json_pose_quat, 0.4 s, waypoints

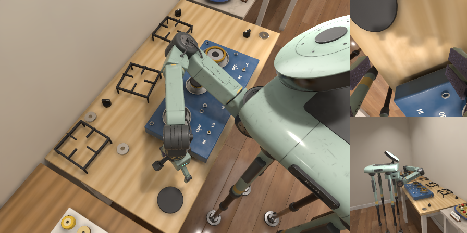R 293 314 88, 0 -1 -100, 99 -11 0, 112. Base. Camera 59 518 983, 38 -32 -87, -65 -76 0
{"arm": {"position": [0.293, 0.314, 0.088], "rotation": [0.005, 0.744, 0.668, -0.003], "gripper": 0.112}, "base": [0.000, 0.000, 0.000]}

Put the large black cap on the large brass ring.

{"arm": {"position": [0.235, 0.397, 0.034], "rotation": [0.000, 0.744, 0.668, 0.001]}}
